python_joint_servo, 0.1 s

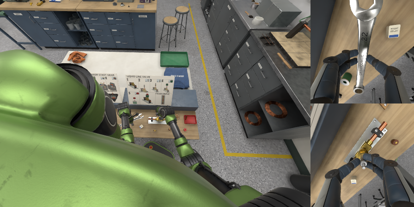R joints -46 7 77 20 -48 149, 396 149 909, 0 0 -100, -35 -94 0, 7, tips 0 -13 144, 12 10 145, -12 13 146. L joints 44 -18 97 5 -110 10, 240 371 874, 8 14 -99, -58 -80 -16, 17, tips 0 17 145, 12 -17 146, -12 -16 146. Torso joints 832. Base. Head 29 63. Camera 87 31 1818, 40 22 -89, 48 -88 0
right.servo_j([-0.809, 0.125, 1.340, 0.342, -0.837, 2.593])
right.gripper.move(0.007)
right.move_thumb(0.000, -0.013, 0.144)
right.move_index(0.012, 0.010, 0.145)
right.move_middle(-0.012, 0.013, 0.146)
left.servo_j([0.771, -0.307, 1.696, 0.084, -1.919, 0.183])
left.gripper.move(0.017)
left.move_thumb(0.000, 0.017, 0.145)
left.move_index(0.012, -0.017, 0.146)
left.move_middle(-0.012, -0.016, 0.146)
torso.move(0.832)
base.move(0.000, 0.000, 0.000)
head.move(0.497, 1.101)

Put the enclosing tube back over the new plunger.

right.servo_j([-0.750, 0.188, 1.257, 0.637, -1.099, 1.971])
right.gripper.move(0.018)
right.move_thumb(0.000, -0.020, 0.144)
right.move_index(0.012, 0.018, 0.146)
right.move_middle(-0.012, 0.019, 0.146)
left.servo_j([0.770, -0.308, 1.699, 0.085, -1.921, 0.183])
left.gripper.move(0.002)
left.move_thumb(0.000, -0.010, 0.132)
left.move_index(0.012, 0.007, 0.135)
left.move_middle(-0.012, 0.008, 0.134)
